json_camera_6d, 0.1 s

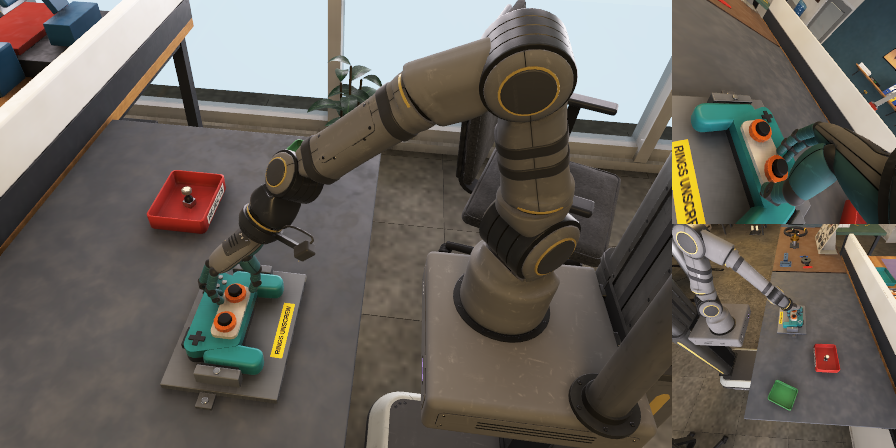R -154 102 780, -1 71 70, -95 21 -23, 38, tips 13 14 104, 20 65 105, 5 65 105. Base. Camera 1560, 1 -72 -70
{"arm": {"position": [-0.154, 0.102, 0.780], "rotation": [0.317, 0.668, -0.673, -0.948, 0.214, -0.234], "gripper": 0.038, "thumb": [0.013, 0.014, 0.104], "index": [0.020, 0.065, 0.105], "middle": [0.005, 0.065, 0.105]}, "base": [0.000, 0.000, 0.000]}

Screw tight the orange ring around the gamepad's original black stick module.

{"arm": {"position": [-0.154, 0.103, 0.780], "rotation": [0.764, 0.457, -0.455, -0.645, 0.528, -0.553], "gripper": 0.038, "thumb": [0.013, 0.014, 0.104], "index": [0.020, 0.065, 0.105], "middle": [0.006, 0.064, 0.105]}, "base": [0.000, 0.000, 0.000]}
